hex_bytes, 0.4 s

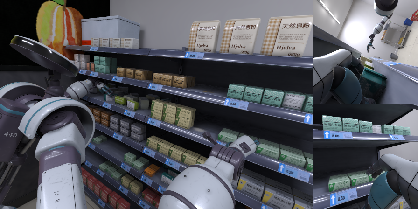R 370 337 612, 21 63 75, 86 -49 17, 119, tips 21 -14 152, 30 130 154, 6 130 155. L -389 341 1400, 73 68 -7, -37 48 79, 60, tips 22 -19 153, 30 -99 154, 6 -99 155. Base. Camera 1501, 3 26 96, 100 -10 0

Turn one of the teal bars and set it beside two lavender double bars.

80080080080080080000080080080080080080080080080081380981A80080080095A8027DF8017FF8438018007DD802800800800
